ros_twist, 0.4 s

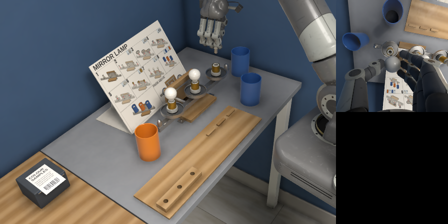R 663 -169 247, -1 3 -100, -28 96 3, 39, tips 0 -31 176, 30 27 178, 0 31 179, -30 27 177. Base. Camera -240 796 948, 62 -48 -62, -66 -74 -9

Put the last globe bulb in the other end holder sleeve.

twist: {linear: {x: 0.008, y: -0.012, z: -0.099}, angular: {x: -0.01, y: 0.01, z: 0.31}}
gripper: {position: 0.024}
thumb: {thumb_x: 0.000, thumb_y: 0.000, thumb_z: 0.000}
index: {index_x: 0.000, index_y: 0.000, index_z: 0.000}
middle: {middle_x: 0.000, middle_y: 0.000, middle_z: 0.000}
ring: {ring_x: 0.000, ring_y: 0.000, ring_z: 0.000}
cmd_vel: {linear: {x: 0.000, y: 0.000}, angular: {z: 0.000}}
